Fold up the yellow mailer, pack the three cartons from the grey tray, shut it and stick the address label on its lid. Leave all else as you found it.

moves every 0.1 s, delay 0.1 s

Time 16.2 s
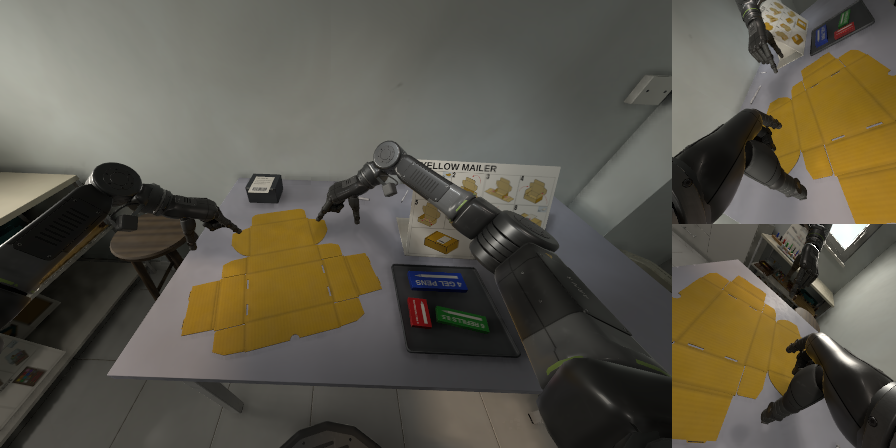C542 R507611373489599500401489495066t515492624i516602625m506544575r490540566l478539560e582575316 L427612351509599505412510454066t515508624i516398625m506456574r490460566l478461559e391576265 E485536

R499518499t500511496i499488491 L499519498t500489495i500512491
R499518499t500512489i500487485 L499518498t500488489i500513485
R500519499t501512483i501489484 L500519499500500499500t500488483i500511484
R500519498i500497492 L500518499t500494489i500503492
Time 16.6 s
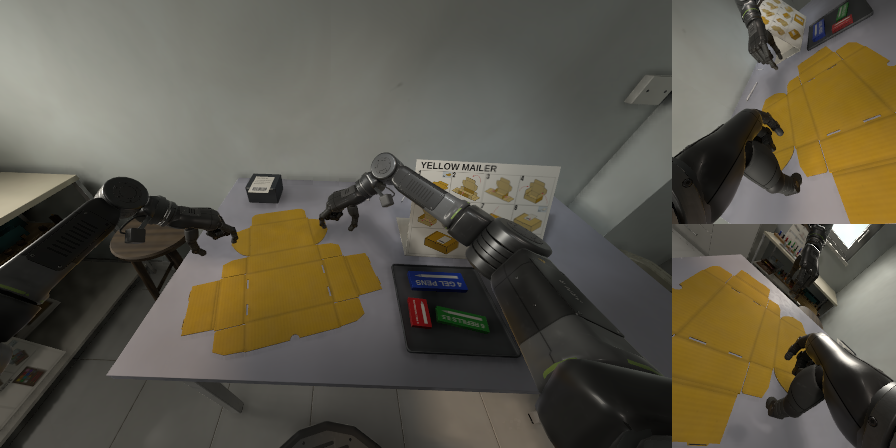C542 R507619372489599499401489494041t515508621i515583617m506544575r490540566l478539560e581578315 L427619350509599505412510454041t515492620i516417617m506456574r490460566l478461559e391579264 E485536

R500519498t500504492i500498496 L500519499t500496492i500502496e503506500
R499518499500500499500t499504499i500496499m500500499r500500499 L500519498t500496499i501504500m500500499r500499499
R500518499t499501500i500499499r500501500 L499518498t500498498i500501499m501500500r500499500
R500519499r500501500 L500518498t500496500i500503499m500500499r500500499
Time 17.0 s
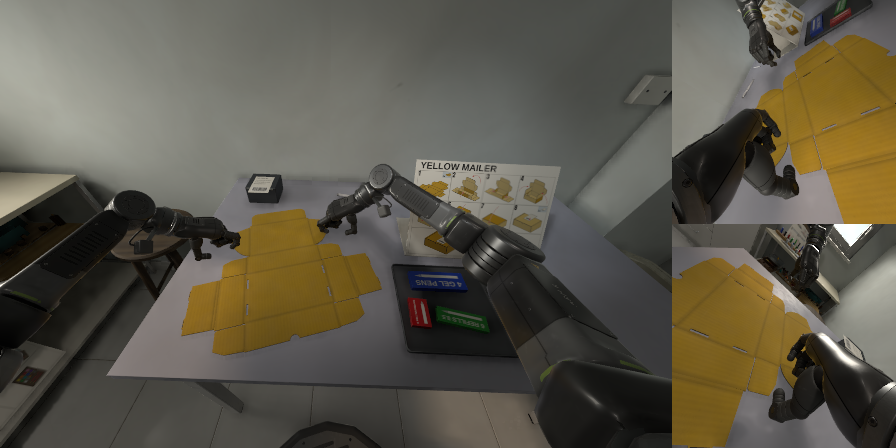C542 R506626372490599499401489494030t516516607i516578608m506544575r490540566l478539560e580582315 L427627350510599505412511454030t516484608i516422608m506456574r490460566l478461559e392582263 E485536

R500519498t500499499r500500501 L500519499t500501499i500498499m500500501r500500501
R499518498 L500519499
R499518498 L499518498
R499517499 L499517498
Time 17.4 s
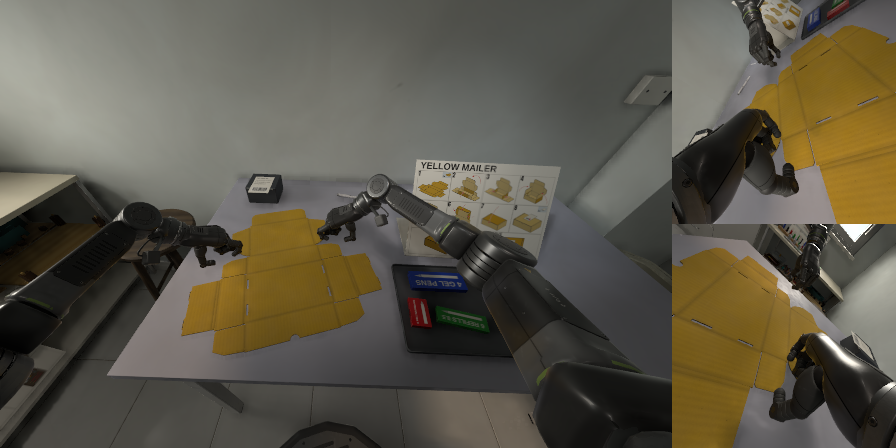C542 R506634372490600499401490494029t516516607i516578608m506544574r490540567l479539560e579585314 L427634350510599505412511454028t516483607i516423607m506456574r490460566l478461559e394586263 E485536

R500512499r500500499 L500511498
hold
hold
hold
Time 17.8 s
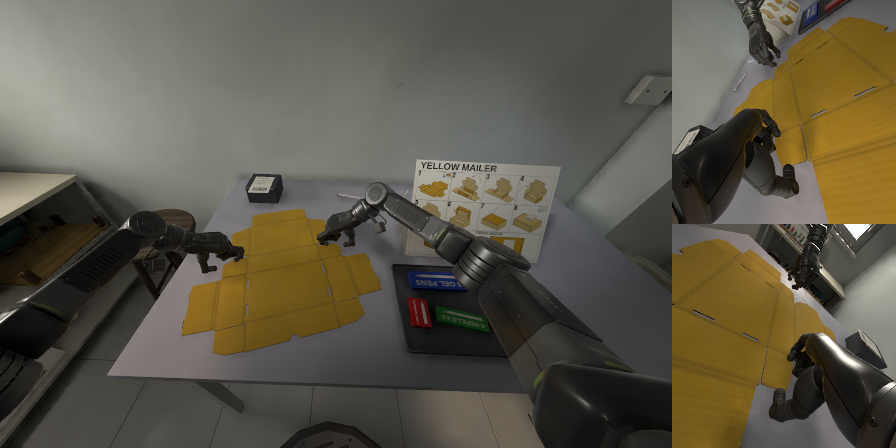C542 R506639372490600499401490494029t516516607i516578608m506544574r490540566l479539560e577587313 L427639350510599504412511454030t516484607i516422607m506456575r490460567l478461559e394588263 E485536

L500499499
R500500499 L500500500
R499502499500499500500 L501502500
R499504499 L501504499
R499505499 L501505499
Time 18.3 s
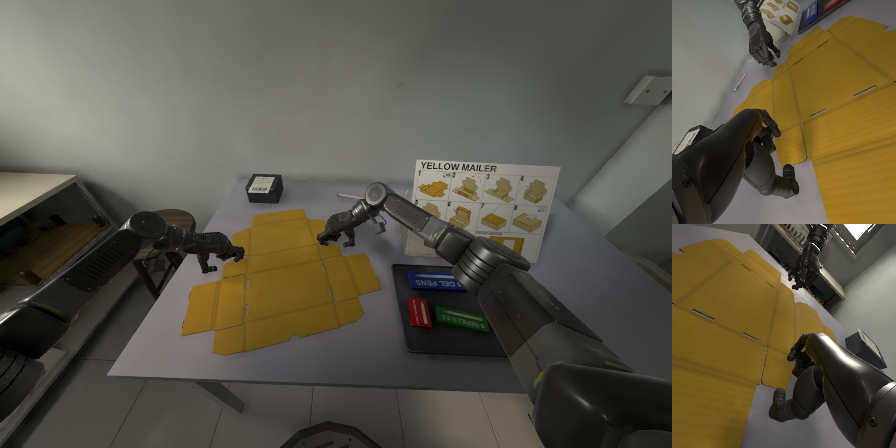C542 R506640372490600499401490494029t516516607i516578608m506544574r490540566l479539560e577588314 L427640350510599505412511454030t516484607i516422607m506456575r490460567l478461559e395588263 E485536

R500505499 L500506499
R500506499 L500505499
R501506499 L500506498
R501506499 L500505499
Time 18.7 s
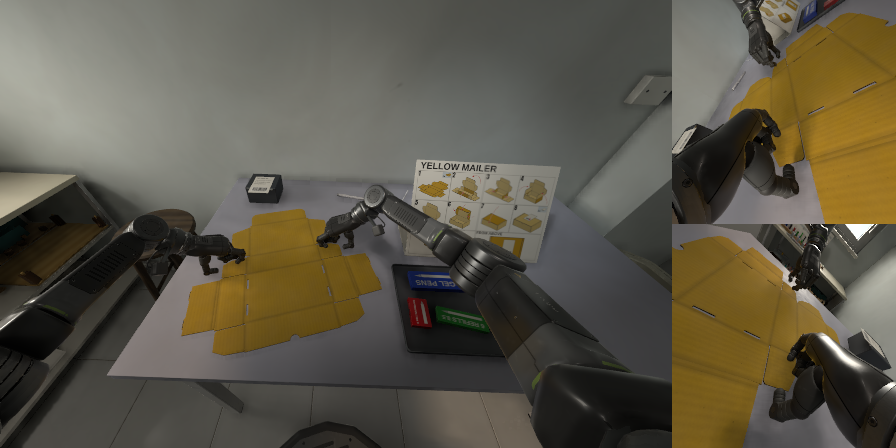C542 R506642372490600499401490493029t516516607i516578608m506544574r490540566l479539560e576589313 L427642350510599505412511454030t516484607i516422607m506456575r490460567l478461559e395589263 E485536

R501505499 L501506499
R500505499 L501505499
R500505499 L500506499
R500499499 L500499499
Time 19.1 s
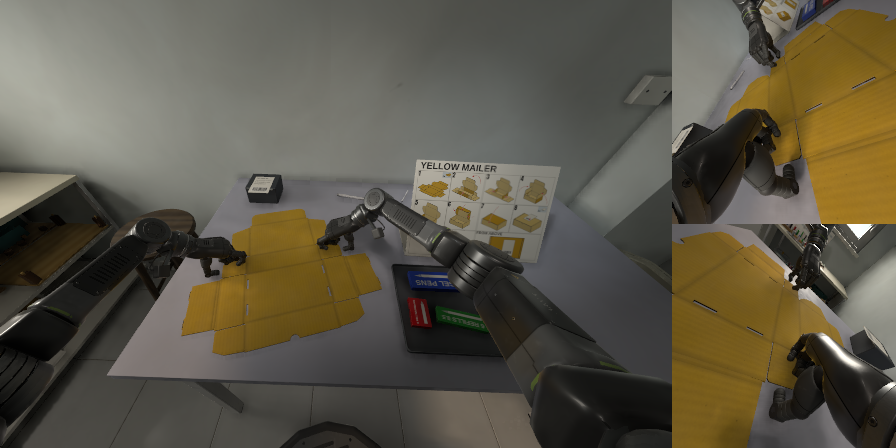C542 R506644372490600499401490493029t516516607i516578608m506544574r490540566l479539560e575590313 L427644350510599505412511454030t516484607i516422607m506456575r490460567l478461559e396590263 E485536

hold
hold
hold
hold
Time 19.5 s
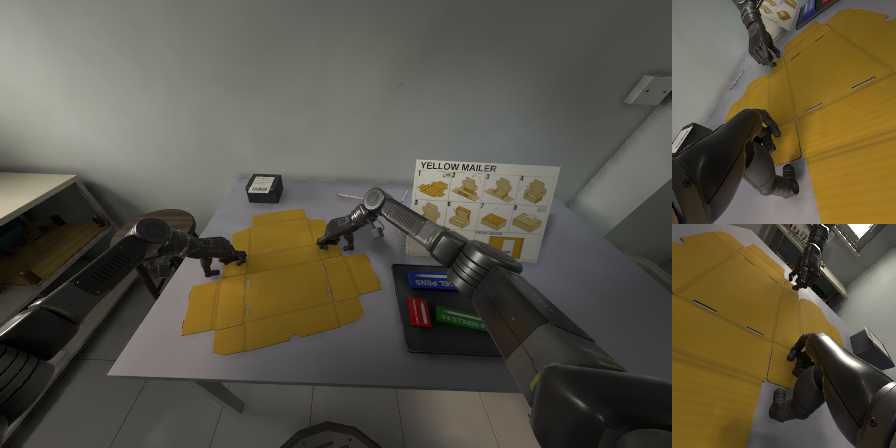C542 R506644372490600499401490493029t516516607i516578608m506544574r490540566l479539560e575590313 L427644350510599504412511454030t516484607i516422607m506456575r490460567l478461559e396590263 E485536

hold
R500500498 L500500499
R498500498 L501501499
R496501497 L504501499
R493501497 L506501500
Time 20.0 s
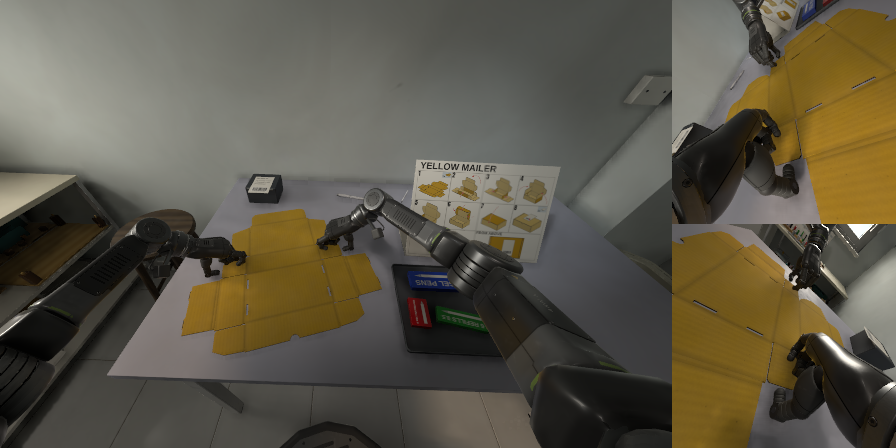C542 R505644372490600499401490493029t515516607i516578608m506544574r490540566l479539560e575590313 L427644350510599505412511454030t516484607i516422607m506456575r490460567l478461559e396590263 E485536

R492501497t501499501 L509501501
R492500497 L509500502t501500500
R495497497 L507497501
R496493497t501500500 L506493501
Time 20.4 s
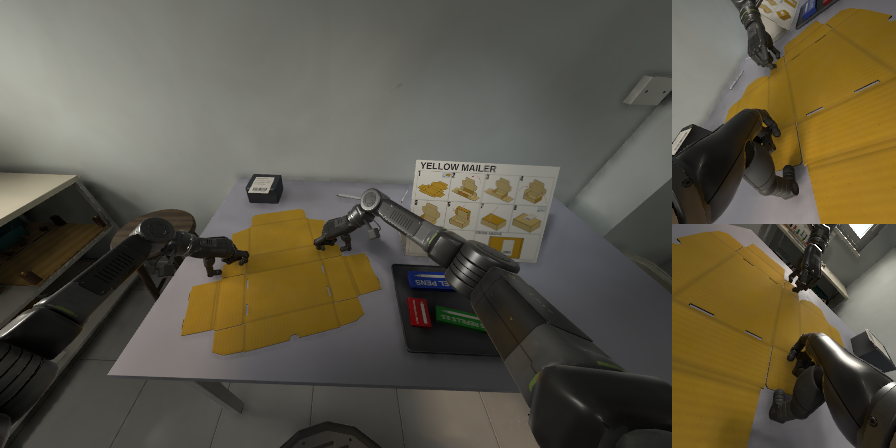C542 R503644372491600499401491493031t515515607i516578608m506544574r490540566l479539560e574590314 L428644351509599504412510454031t516485607i516422607m506456575r490460567l478461559e397590264 E485536

R495488497 L506488500
R494482497t502502499 L508481501t501498499
R490475496t501503498 L511475501t501497499
R486472495t500502500i500498500 L515472502t500498499i500503500
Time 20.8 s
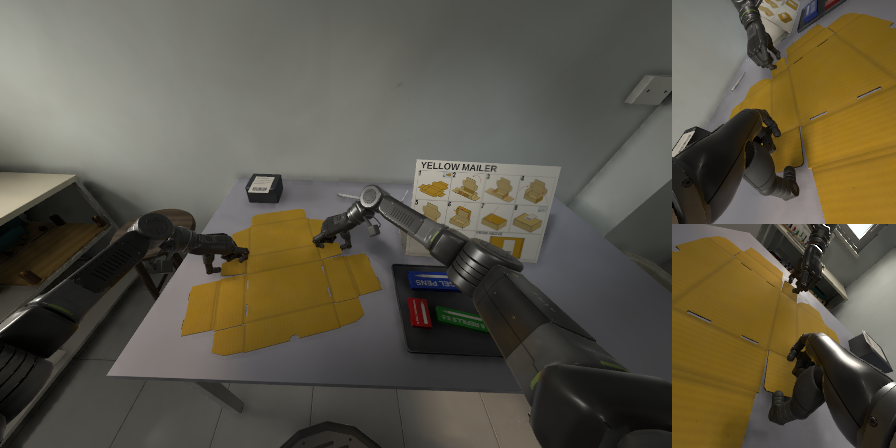C542 R503640371491600499401491493033t516513608i516578608m506544574r490540566l479539560e575589313 L429640351509599504412510454032t516486608i516422607m506456575r490460567l478461559e396589264 E485536

R480471493t500504500 L521471504t500496499m500500499r500500499
R476475491500501501500t500507499i501496499m500500498r500500498l500500498 L525475505t500494499i500504499m500500497r500500498l501499499
R471481490499501503500t500507499m500500497 L530480506501499498500r500500497l501499498
R467488489499502505500r500500498e491499503 L533487507502498496500t501495500m500500497e506499507
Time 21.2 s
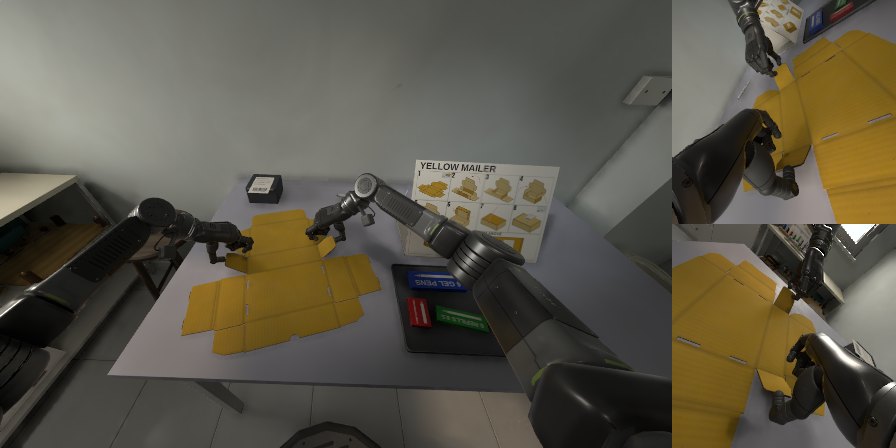C542 R496630370490600500401490494030t515514608i516575607m506544573r490540565l478539559e574585316 L435630353509599505412510454029t515485607i516426607m506456573r490460565l479461559e396586266 E485536

R466499490499503507500t501507498i500497499r500501498l501500499 L534498508503496494500t501494499i500502500r500500498e507505504
R468510490500505508500t501506499m500500499l501501499 L532509508503495493500t502494499i501504500l500500499
R472520492500506509500t501505499i500495499m500500499 L529519507504494492500t502495499i501505499m500500499r500499498l500500499
R475520493500507510500t501505499m500500499r500500499l500501499 L526521507506493491500t501496499i501505499m500500499l500500499
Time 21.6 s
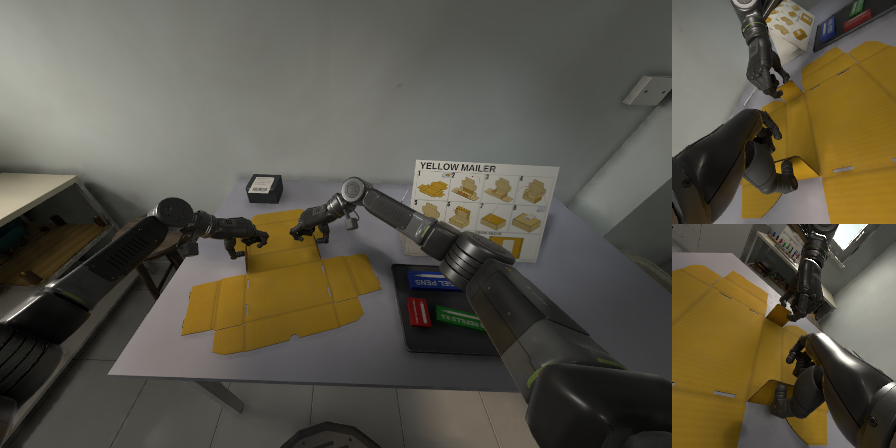C542 R484630366482598499402482498022t516521606i517572606m506544571r490541563l479540557e571586316 L447630356516598508415518450021t516478606i517429607m506456571r490460563l479460557e398586268 E485536

R484523494500505507500t501503500i500498500m500500499l500500499 L518523503505495494500i500502500m500500499l500500499
R492525495500503504500t501502500i500498500 L509526500t500498500i500501500
R498519498t501502500i500498500 L504519500t500502501i499497502m500500504r500500502l500500502
R501508499501500500500t500498501i499502501m500500505r500499503l500499503 L500507500t500503502l500500502
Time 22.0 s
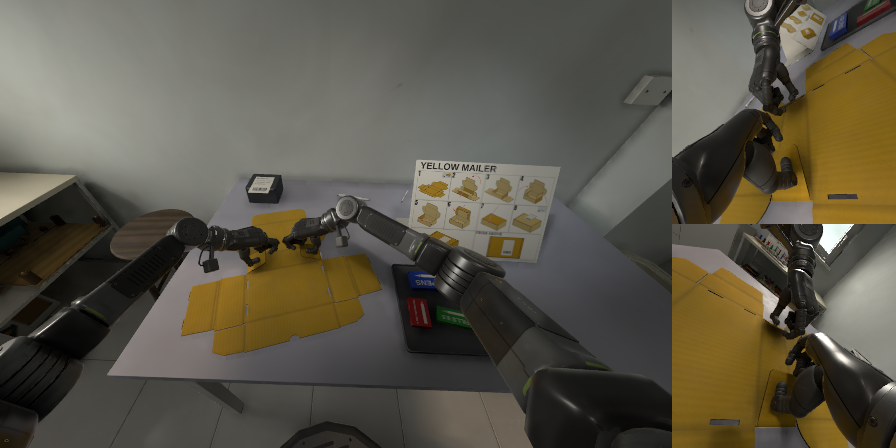C542 R478639364475597500403475504015t517526605i517568606m506544570r490541562l479540556e569594313 L453639357521597514419526447015t517474605i517432606m506456570r490459562l478460556e401594266 E485536

R506485501501498497500t500496502 L494484498499502502500t500504502
R513468503500496494500 L487468495497504505500r500500502l500500502
R523458505500494492500t500497501i500501501r500500502l500500501 L477458493496506507500
R531461506500493491500t500496500i500503501 L471461489495507508500t500503500i500497500e487469505
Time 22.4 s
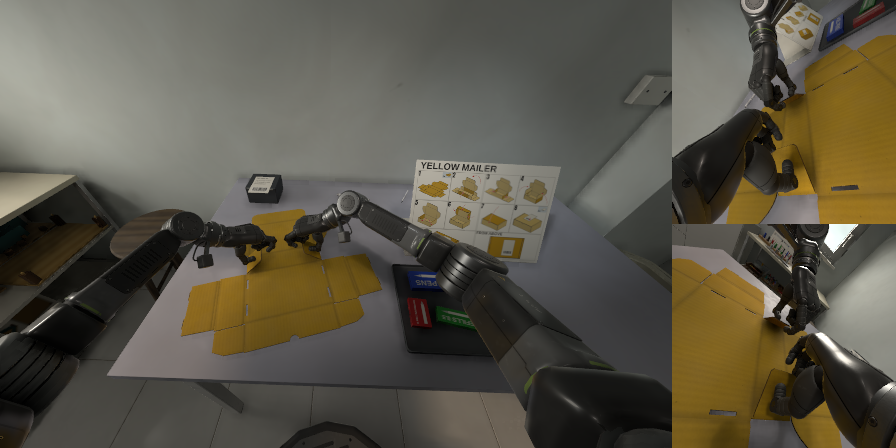C542 R481633365479598500402479501020t517522607i517571607m506544574r490540565l478539559e570592313 L450633357518598511417522449020t517478607i517429608m506456574r490459565l478460559e401592266 E485536

R537469504500494491500t498494500i499507500 L466470484495506507500t499506500i499493500r500501501l501501501
R540478499500496493500t499495500e523481501 L466478478496504506500
R543489484 L471489465
R543496470 L478496453t500501500
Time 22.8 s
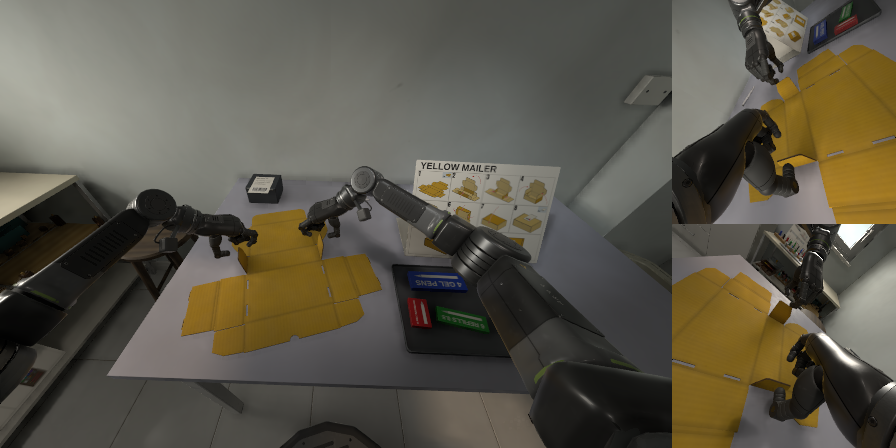C542 R496623366489599499401489494028t516517607i516577607m506544575r490540566l478539559e576583315 L438623350510599505412511454029t516483607i516423608m506456574r490460566l479461560e394583265 E485536

R538504456 L490505443
R529508449 L501509441
R524513445 L508513440e475502454
R522514445e541500473 L509513442
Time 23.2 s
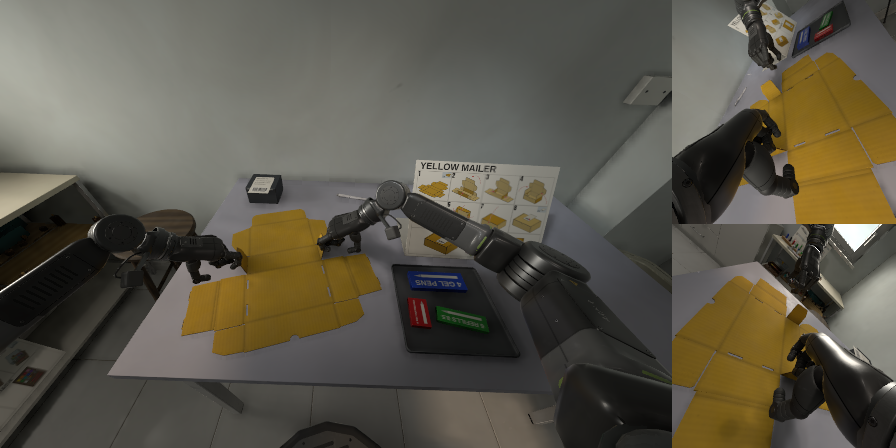C542 R509625350490599500401490494029t516516607i516578607m506544575r490540566l478539559e595584308 L435625330510599505412511454030t516484607i516422608m506456574r490460566l479461560e382584249 E485536

R521515446 L509515443
R520518448 L509518445
R517528454 L509529452
R513536464 L507536463500501500500
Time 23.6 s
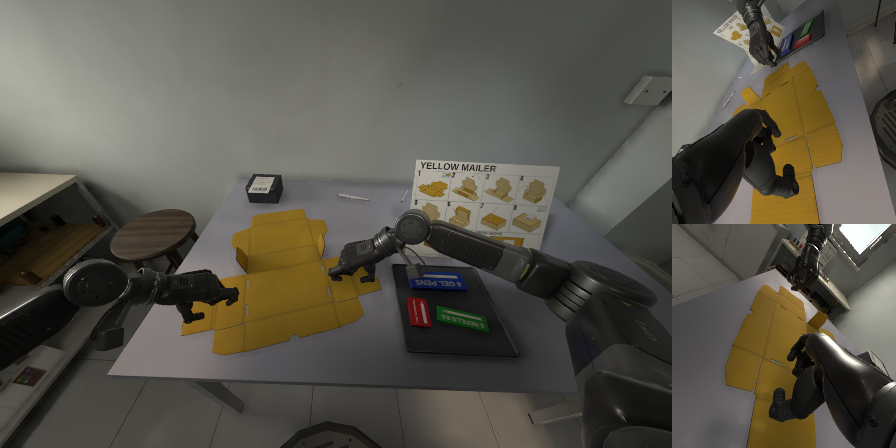C542 R517631331490599500401490494029t516516607i516578607m506544575r490540566l478539559e610584297 L438631309510599505412511454030t516484607i516422608m506456574r490460566l479461560e375584232 E485536

R507528479 L505528478
R503513491
L500501499
hold
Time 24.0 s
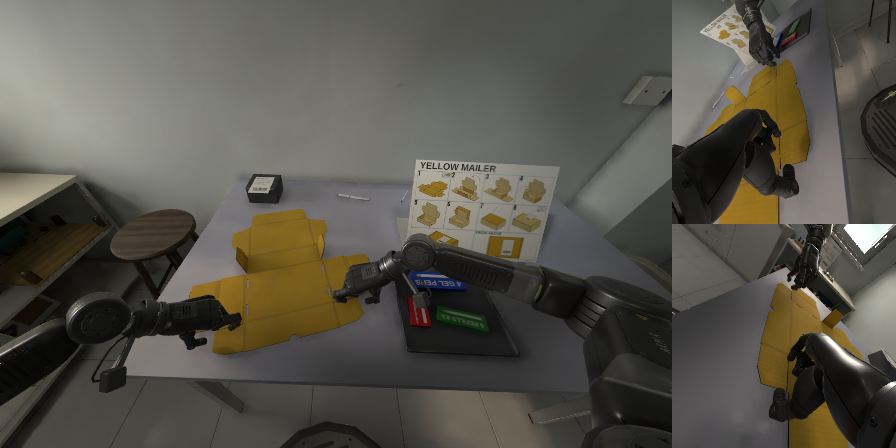C542 R519640324489599499401489494029t516516607i516578607m506544575r490540566l478539559e615586291 L440640302510599505412511454030t516484607i516422608m506456574r490460566l479461560e374585225 E485536

hold
hold
R499509498 L502508499
R497517498 L503515499
R495516497 L505515499
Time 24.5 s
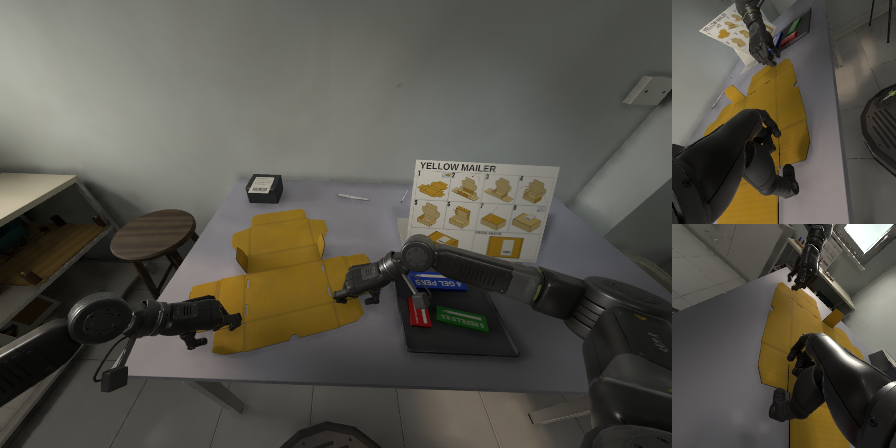C542 R519642324490599499401490494029t516516607i516578607m506544575r490540566l478539559e615586292 L440642302510599505412511454030t516484607i516422608m506456574r490460566l479461560e374586225 E485536

R493506498 L506506501
R493502497 L507501501
R492501497 L508500501
R494498497 L506497500
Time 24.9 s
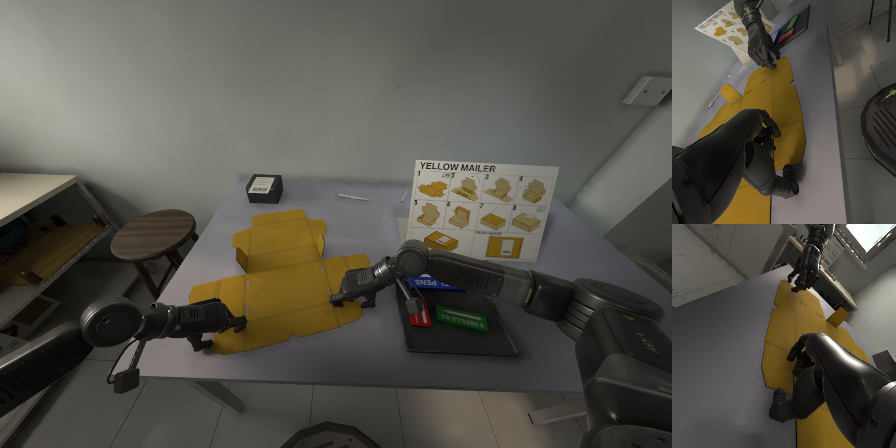C542 R517644323490599500401490494030t516516607i516578607m506544575r490540566l478539559e613589292 L442644302509599505412511454030t516484607i516422608m506456574r490460566l479461560e375588226 E485536

R495494497 L506493500
R495488497 L506488501
R494482498 L507482501
R490476496t501504498 L510476501t501496498
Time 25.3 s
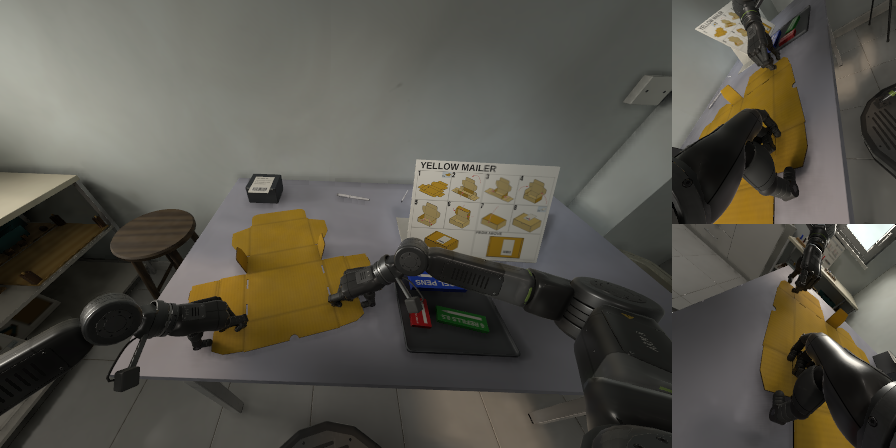C542 R516642323490600499401490494033t515513608i516578607m506544575r490540566l478539559e613588292 L443642302509599504412510454033t515487608i516422608m506456574r490460566l479461560e375587226 E485536

R486473495t501502499i500497500 L514473502t501497499i501503500e499492510
R481472493t500505500m500500499e490493513 L520472504t501495499i501503499l500500499
R476475492t501507499i501496499m500500497r500501498l501500499 L524475505t501493499i501504499m500500498r500500498l500499498
R471481490499501502500t501507499i500498499r500500497l501500498 L529480506501499498500m500500497r500500497
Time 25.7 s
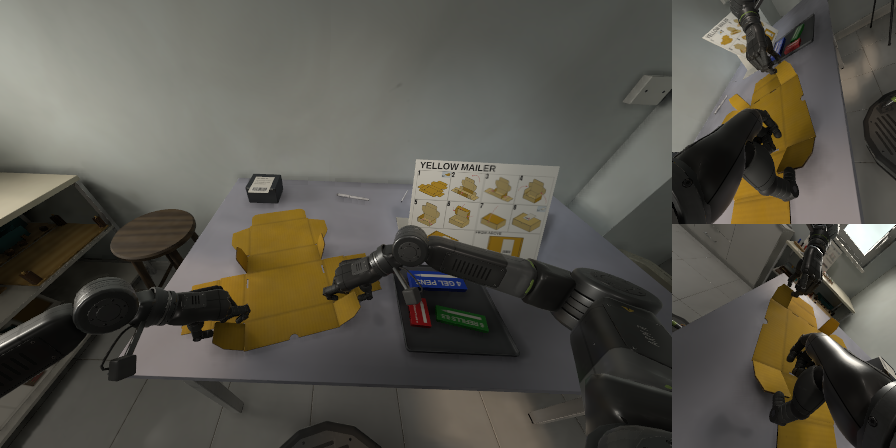C542 R512632322490600500401490494032t515513609i516575607m506544574r490540566l478539559e612586295 L447632304509599505412510454031t515487608i517425607m506456574r490460566l479461560e374584230 E485536

R468488489499502504500m500500497r500500497 L532488507502498496500t501495500l500499498
R467499490499503507500t502507499i500498500r500500498 L533498507503496494500t501494499i500503500
R468510491499505508500t502506499i500496500l500501499 L531509507503495492500t502493498i500505499m500500499r500499499l500500499
R472521492499506510500t502504499i501495499m500500499 L528519507504494491500i500505499m500500499r500499499l501500499
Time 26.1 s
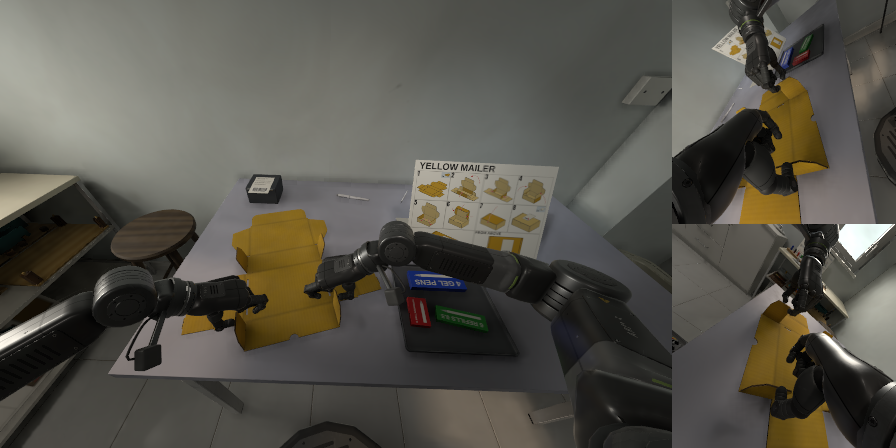C542 R500627319485599500401485496022t515522606i517573607m507544571r490540563l479539557e606587300 L458627307513599508414516452021t515479606i517428607m506456571r490460563l478460557e377586236 E485536

R475523493500507510500t501504499i501495499r500501499l500501499 L525524507505493491500t501496500i500505499m500500499r500499499
R484525495501505508500t501502500i500498500m500500499 L517525504504495494500t500498500i500502500m500500499r500500499l500500499
R492526496t501502500i500498500 L510526500t500498500i500502500
R498519498t500498501i499503502m500500504r500500502l500500502 L503519500t500502502i499496502m500500504r500501503l500501503
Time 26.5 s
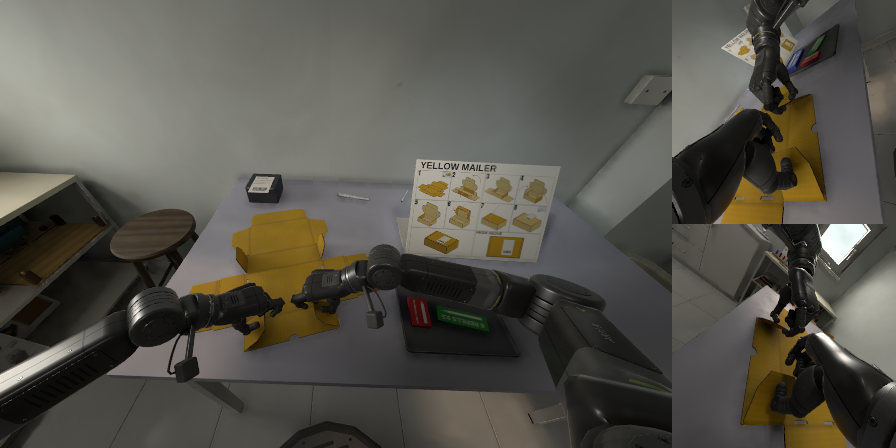C542 R492637316475597501403475504016t517525605i517568606m507544570r490541562l479540556e603594298 L467636309522597514419526447015t516475605i517433606m506456570r490459562l479460556e381594236 E485536

R500506499500500500500 L501506499t500503502r500501503
R506485501500498497500t500497501 L494485498499502502500t501504502m500500504r500501503
R513468503500496494500t500498501r499500502l500500501 L487468496497504505500i500499500r500500502
R523458506500494491500 L477459493496506508500
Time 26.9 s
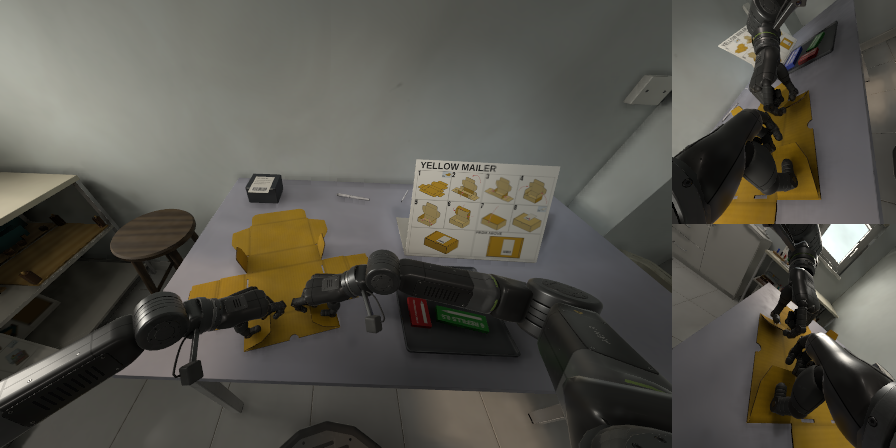C542 R493637316476597500403476502019t517523606i517571608m507544574r490541564l479540558e603596297 L466637308521597513418524448019t517477607i517429608m506456574r490460565l479461559e381595236 E485536

R530461507500493490500t500497501i500503500l500499501 L470462491495507509500t500503500i500497500
R535470512500494491500t499494501i499507500r500499501 L464470493496506507500t498506500i499493500
R536479517500496494500t499494500 L460478497496504505500
R539490527500498496500 L453490503498502503500t499503500
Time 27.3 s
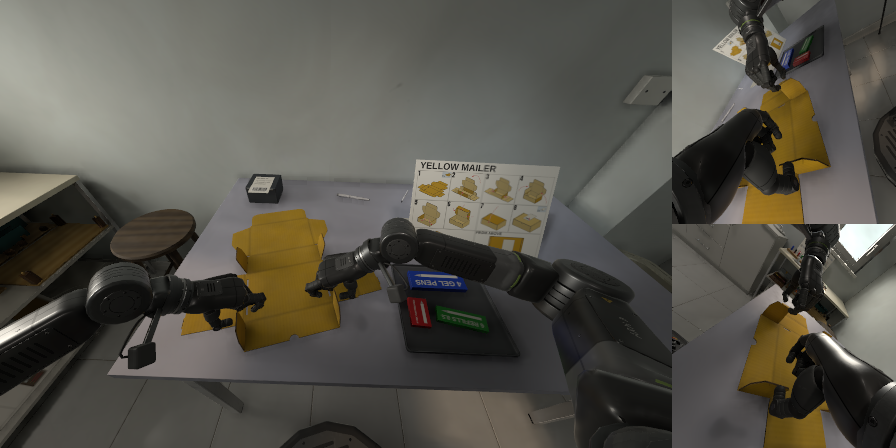C542 R505624320488599499401488495026t516518607i516575608m507544574r490540566l478539559e607586300 L454624306512599507413513453026t516482607i516425608m506456574r490460566l479461559e377585236 E485536

R541499535e515488491 L447500510
R540508543e509493494 L444509517
R535513546 L446514523
R531518548 L449518526
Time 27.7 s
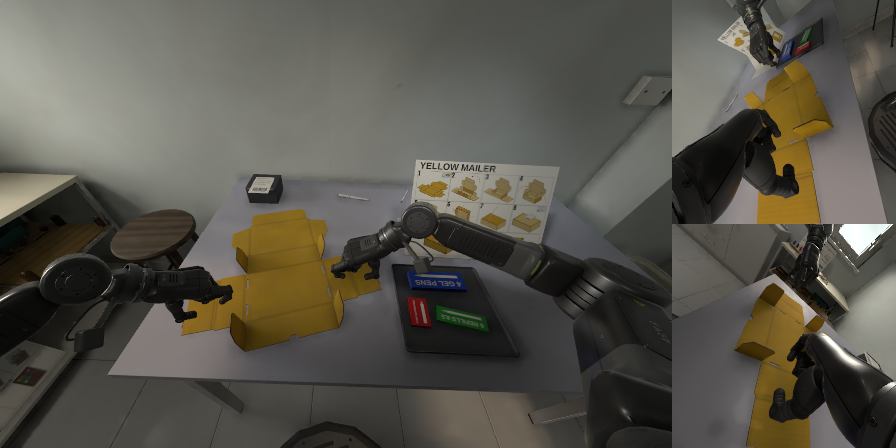C542 R519625334490599499401490494030t516516607i516578608m507544574r490540566l478539559e612581297 L434624310510599505412511454029t516484607i516422608m506456574r490460566l479461559e374581230 E485536

R529522547 L452522526
R522532538 L462531522e506508512
R515539527 L473539516500500501500
R508530514 L487530508
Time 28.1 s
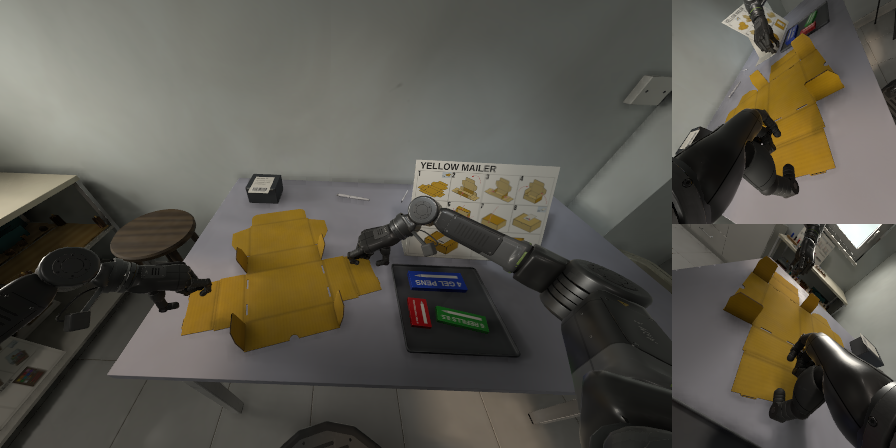C542 R529635350490599499401490494030t516516607i516578608m507544574r490540566l478539559e610584298 L418635319510599505412511454029t516484607i516422608m506456574r490460566l479461559e375584232 E485536

R504513505 L495514502
R501501500
hold
hold
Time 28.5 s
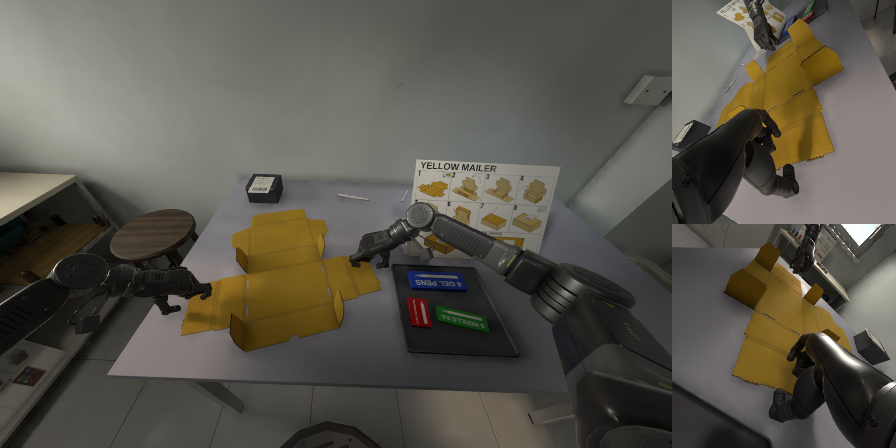C542 R530640352490599499401490494030t516516607i516578608m507544574r490540566l478539559e607587298 L415640320510599505412511454029t516484607i516422608m506456574r490460566l479461559e377586234 E485536

R499508499 L501508500
R498515498 L501515500
R496514497 L504514500
R494505497 L506505501
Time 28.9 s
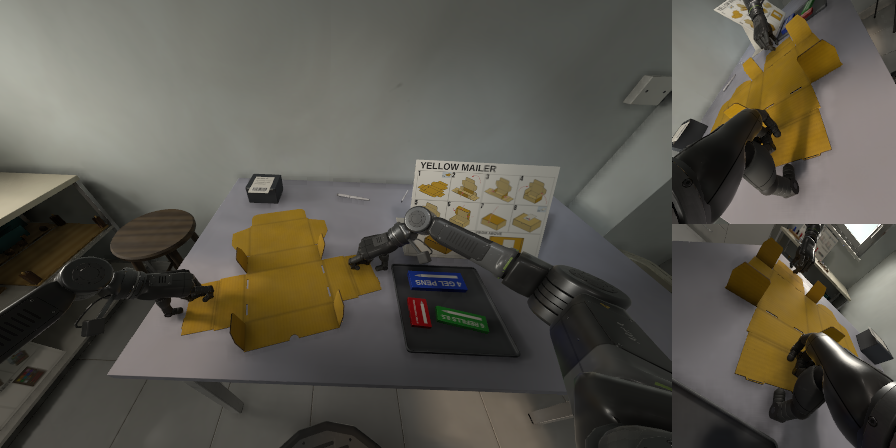C542 R530644352490600499401490494030t516516607i516578608m507544574r490540566l478539559e607589298 L415644320510599505412511454029t516484607i516422608m506456574r490460566l479461559e377588235 E485536

R492501497 L509501501
R491501497 L509500502t500501500
R493498497 L506498501
R494495497 L506494501
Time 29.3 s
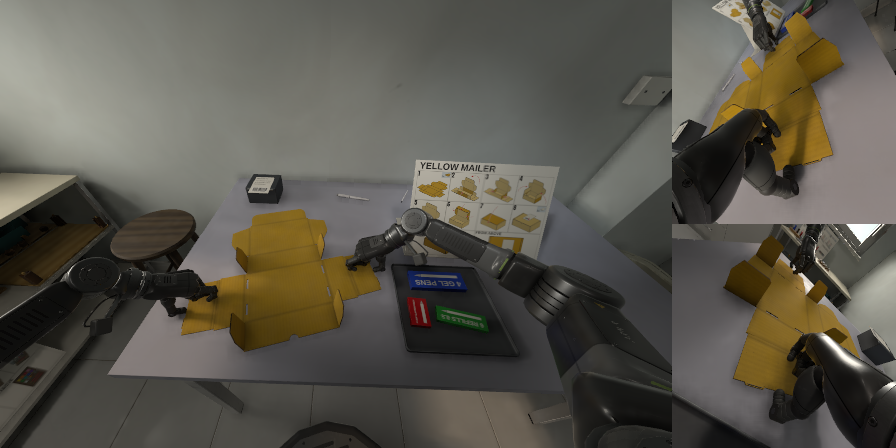C542 R528644352491600500401491494031t516514607i516578608m507544574r490540566l478539559e605589299 L417644322509599505412510454031t515485607i516422608m506456574r490460566l479461559e378588236 E485536

R493490497 L506490501t501498499
R492485497t501503499e500493503 L508485501
R489481496t502504499 L511481501t501496498
R486480494t502506498 L515480502t501495498
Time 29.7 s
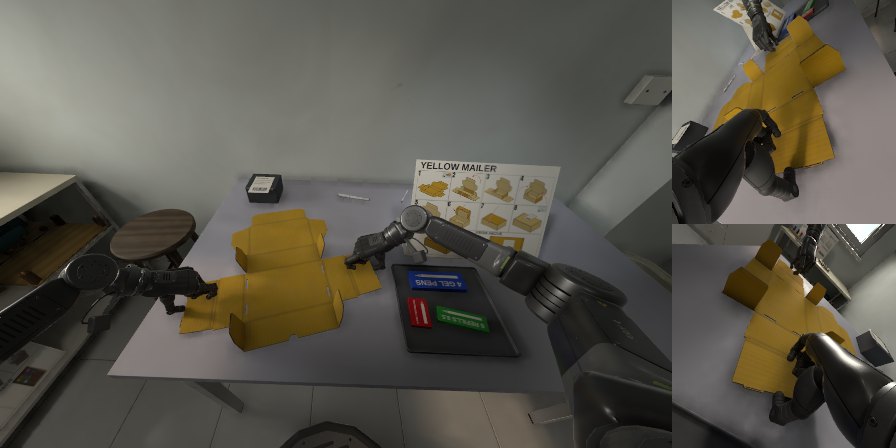C542 R527641352491600499401491494033t515512609i516578608m507544574r490540566l478539559e606588299 L418641321509600505412510454033t515487608i516422608m506456574r490460566l479461559e378588236 E485536

R482481493t502507497 L520481503t502494497
R478483492t502508496 L523483505t502493497
R475486492t503509496 L526486505t502492496
R477491491t502510495 L527490506t502495500i499497504
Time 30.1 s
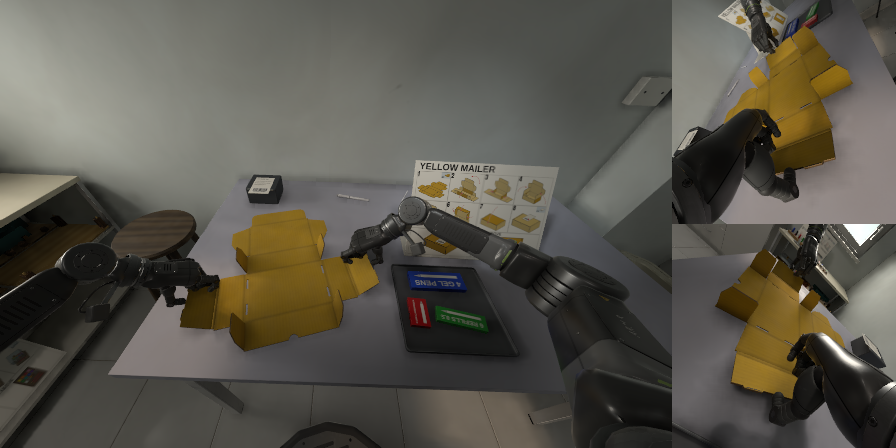C542 R523634352491600500401491494034t515512608i516578608m507544574r490540566l478539559e605586302 L421633324508600505412509454033t515488608i516422608m506456574r490460566l479461559e377585238 E485536

R489491495t502509496 L528484511499502498500t502500510i499491512
R504490500 L530479517499504499500t502507517i500490517
R522498506 L538481525499509501500t502504516i500494512e518496540
R533508509t500496502 L544487529500514503500t499505508i500498505e528496551
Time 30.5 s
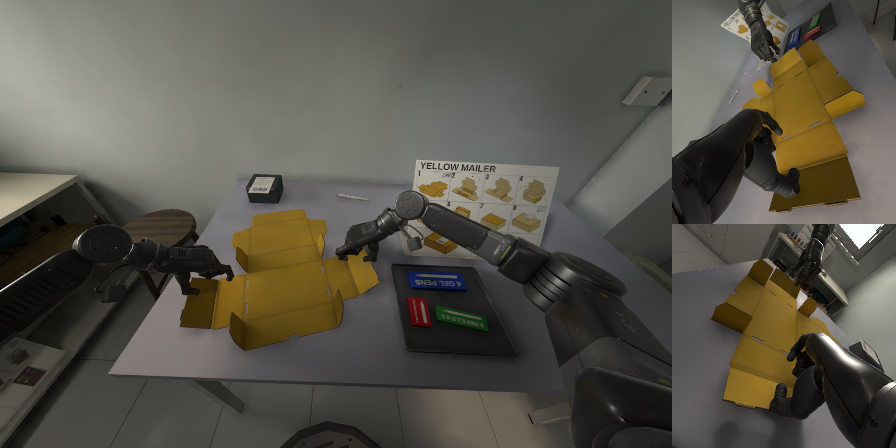C542 R521629350491600499401491493023t517522604i516578608m507544574r490540566l478539559e605584302 L432626327509600504410509457041t517490620i515411623m506456574r490460566l479461559e380584243 E485536

R529527505t499494503 L549494530499518505500t498505502i500498501e537496556
R517536502 L550499530499520505500t498505500e545496556
R504528499t499497501 L546505527499519505500t499504500
R500513499 L538514523499516504500
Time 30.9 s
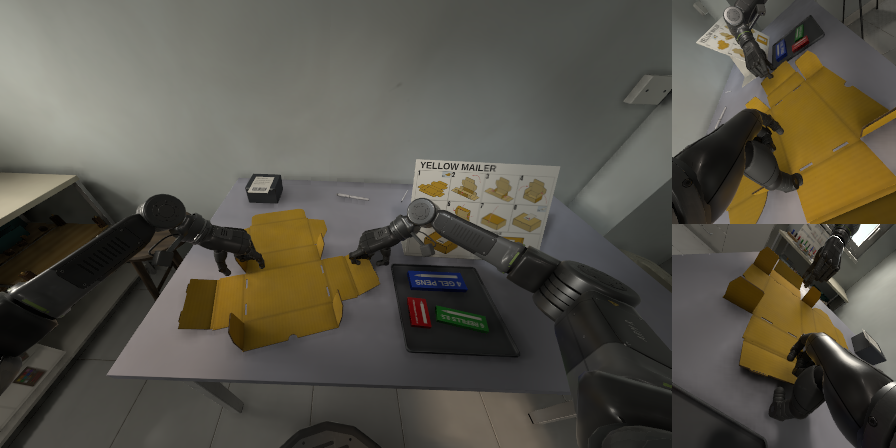C542 R530639352490599499401490494029t516517607i516578608m507544574r490540566l478539559e607586299 L448625339503600500402503479048t515495624i515409625m506456574r490460566l479461559e391583263 E485536

L525529515500510503500
L512540507
L503533500
hold
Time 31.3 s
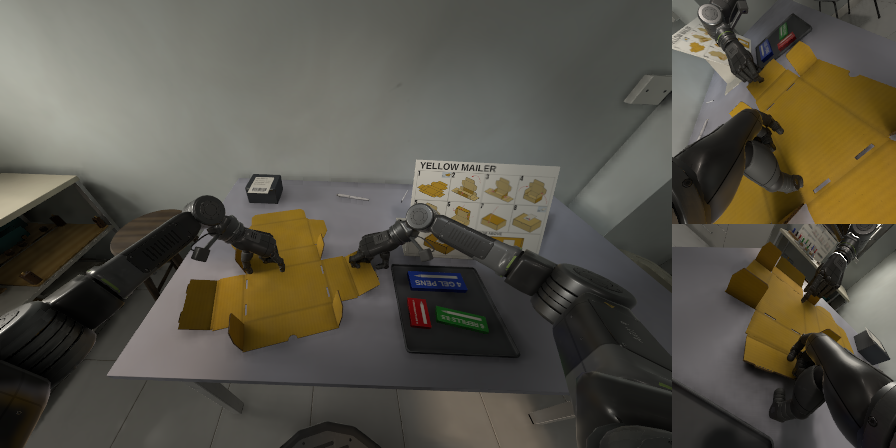C542 R530641352490599499401490494029t516516607i516578608m507544574r490540566l478539559e607587298 L457636344500600499400500491049t515497625i515409625m506456574r490460566l479461559e405585274 E485536

hold
hold
hold
L499505500
R498499498 L499512501
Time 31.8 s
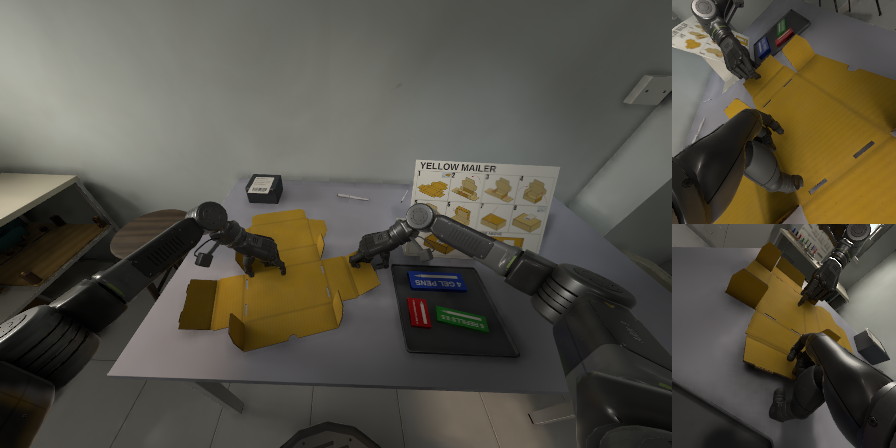C542 R530641352490599499401490494029t516516607i516578608m507544574r490540566l478539559e607587298 L457638344500600500400500491049t515497625i515409625m506456574r490460566l479461559e406587274 E485536

R490501491 L499517501500501500500
R483503485500501500500 L498516500
R480499485 L497516499
R483492492t500501500i500499500 Lt497498500
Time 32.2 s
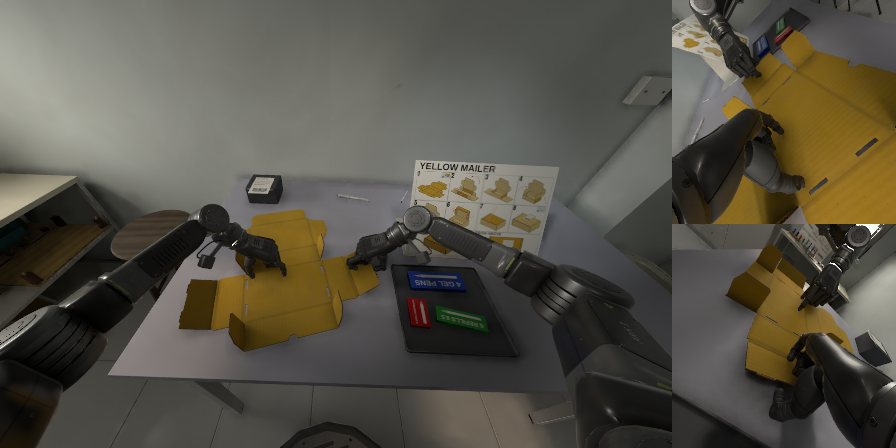C542 R527641350490599499401490494029t516516607i516578608m507544574r490540566l478539559e607588299 L457640346500600500400500491051t517499624i515410625m506456574r490460566l479461559e407588275 E485536

R485482497500499500500t500503499i500497499r500500499e498493506 L497516499499500500500
R486477498500498500500t501506499i501494498m500500497r500500497l501500498e497490508 Lt496497500
R486474497500497499500t501511498i502490497
R485476496500497498500t501510498i501491497m500500497r500500497l501501497
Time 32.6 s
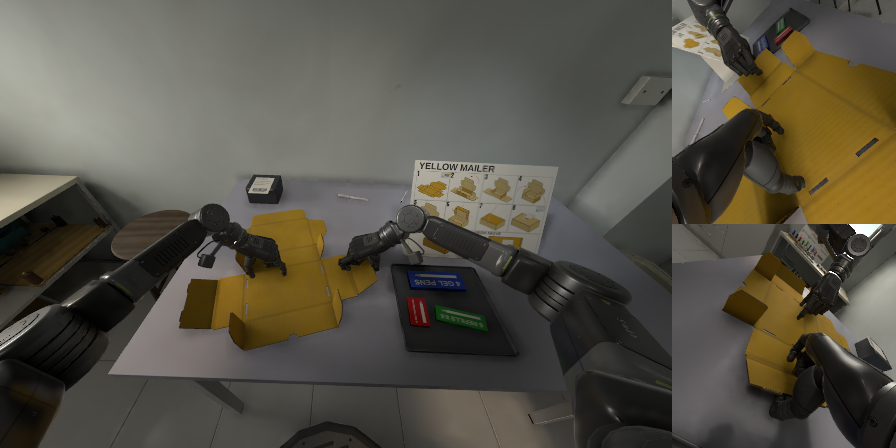C542 R521636348490599499401490493026t516519606i516575607m507544573r490540565l478539559e606586301 L457640346501600500400501491051t517499624i516410625m506456574r490460566l479461559e408589276 E485536

R483480495500496497500t501511498i501492498m500500497r500500497 Lt495496500i499500500
R483483495500496497500t500506499i500497499m500500497r500500497l501501498
R489490498500496498500i500498500m500500497r500500497l500500498 Lt494495500
R497496501500497499500t501505498i500498499m500500497r500501497l500500498
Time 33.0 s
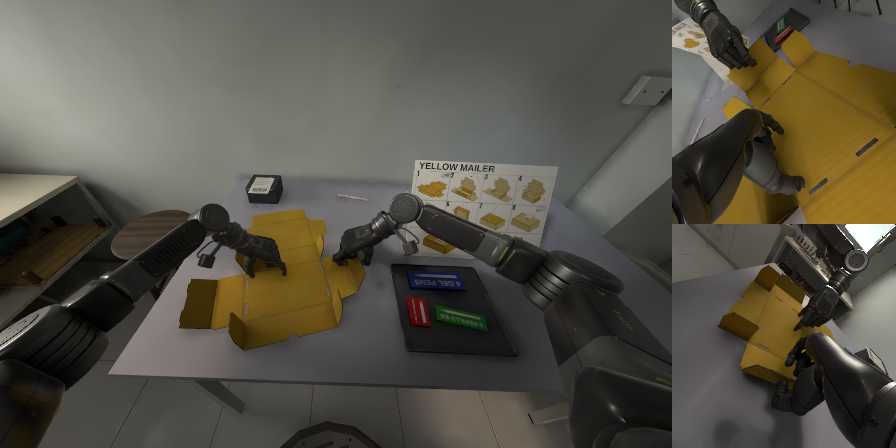C542 R516628346493600499401493489011t516528605i518565604m507544569r490540561l479540556e603584304 L457640346501600500400501491051t517499624i516409625m506456574r490460566l479461559e408589276 E485536

R503501503500497499500t501509497i501490498m500500497l500500498 L497516499
R504501504500497499500t502513495i502489498m500500497r500501497l500501498 Lt493494501i498500501
R503500503t502513495i501490498m500500497l500501498
Rt502514495i501493499m500500497r500501498l500501498
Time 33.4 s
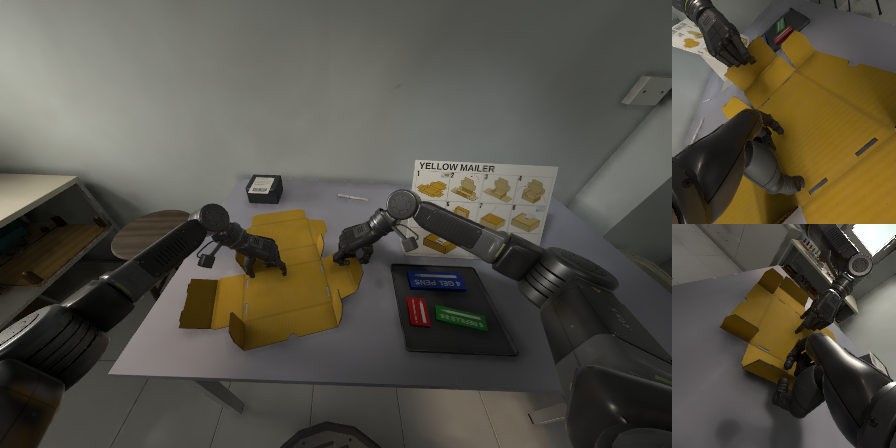C542 R517628346494600499401494484004t517532604i519557603m507545566r490541558l478541553e602584305 L457640346501600500400501491051t517499624i515409625m506456574r490460566l479461559e407589276 E485536

Rt502514495i501495500m500500497r500501499 Lt493494500
Rt501512496i500498501m500500497r500501499l500501499 Lt495494500i499500500
Rt502512495i500499500m500500498r500501499 Lt498486500i500510500m500500498r500500498l500500499
Rt502513494i500498499m500499498 Lt500476499i502521499m500500497r500500497l501500497
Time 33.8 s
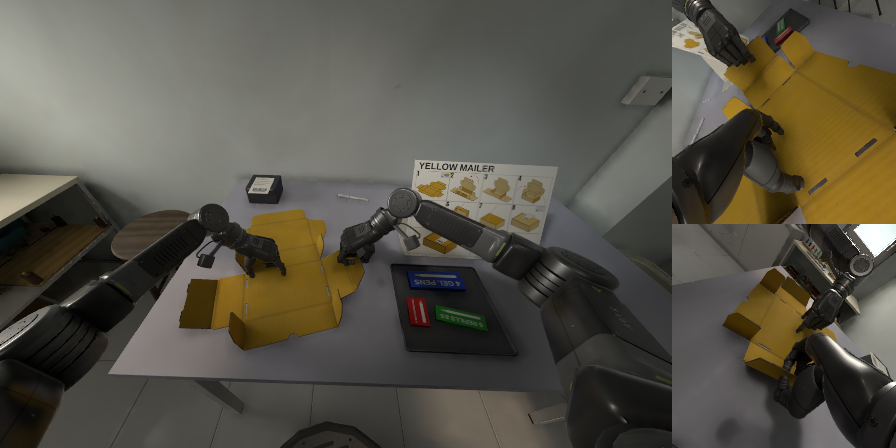C542 R517628346495600500402495483000t517535605i520550602m506547565r490542556l478542551e601583305 L457640346501600500400501491050t516498624i515410626m506456574r490460566l479461559e407589276 E485536

Lt500475499i502522499m500500497
Rm500499499 Lt499479500i501518500m500500497r500500497
Lt499489500i501509500m500500497r500500497l501500497
R494500501499501499500 Lt499495500i500503500m500500497
